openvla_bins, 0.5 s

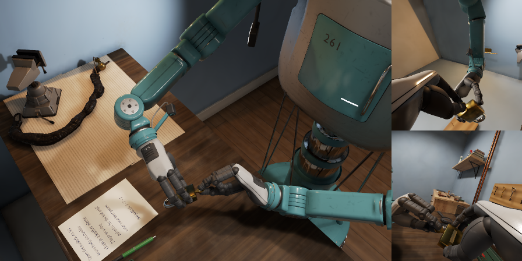R -25 138 748, 54 73 41, 11 43 -90, 44, tips 13 18 124, 21 76 125, 4 77 125. L 20 133 751, -96 29 0, 25 83 49, 0, tips 15 -43 124, 16 -53 125, 6 -45 63. Camera 808, 0 -64 -77

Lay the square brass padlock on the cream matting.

128 128 128 128 128 128 76 128 128 128 128 128 128 128 128 128 129 128 127 128 128 128 0 128 129 128 128 129 127 128 128 128
